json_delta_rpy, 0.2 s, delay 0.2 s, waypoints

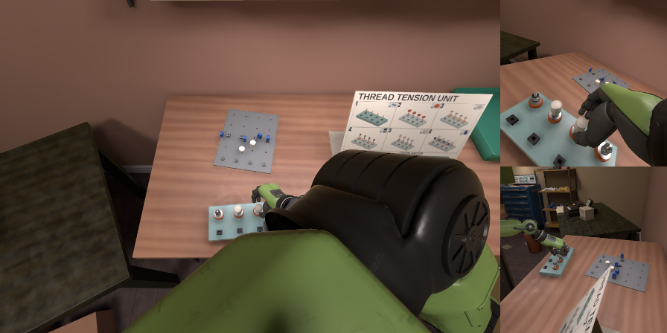R 257 -212 81, 11 26 -96, 92 -39 0, 34, tips 15 22 125, 23 71 125, 6 71 125, -10 40 66. Base. Head -40 62. Camera 99 -42 785, 36 -30 -88, -64 -77 0

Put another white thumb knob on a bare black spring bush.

{"arm": {"position": {"x": 15.3, "y": -8.6, "z": 19.4}, "rotation": {"roll": -0.1, "pitch": 0.2, "yaw": 0.2}, "thumb": {"thumb_x": 0.2, "thumb_y": 0.2, "thumb_z": 0.0}, "index": {"index_x": 0.0, "index_y": 0.1, "index_z": 0.0}, "middle": {"middle_x": 0.0, "middle_y": -0.2, "middle_z": -0.1}, "ring": {"ring_x": 0.0, "ring_y": 0.4, "ring_z": -0.8}}, "base": {"forward": 0.1, "left": 0.0, "turn_left": 0.0}, "head": {"pan": 0.9, "tilt": 0.0}}
